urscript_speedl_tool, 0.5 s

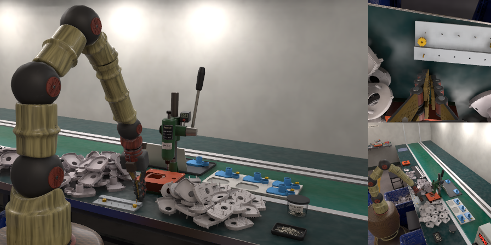R -144 574 1473, 12 96 25, -96 5 27, 1. Base. Camera 596, 1 20 98, 100 -3 0

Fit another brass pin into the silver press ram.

speedl(in_tool([-0.041, -0.015, -0.070, 0.15, -0.71, 0.02]), a=5)
rq_move(255)
set_base([0.000, 0.000, 0.000])
